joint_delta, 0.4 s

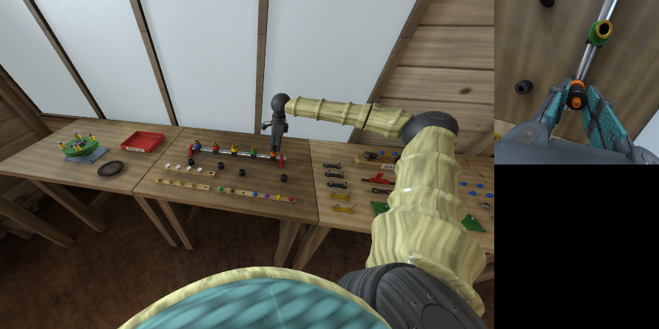R joints 99 64 76 99 93 84 -28, 744 -444 114, 0 0 -100, 88 -47 1, 30. Torso joints 662. Head -22 43. Camera 127 -33 665, 67 -28 -69, -38 -93 0

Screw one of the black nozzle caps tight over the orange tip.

R505501495500504497961494 T498
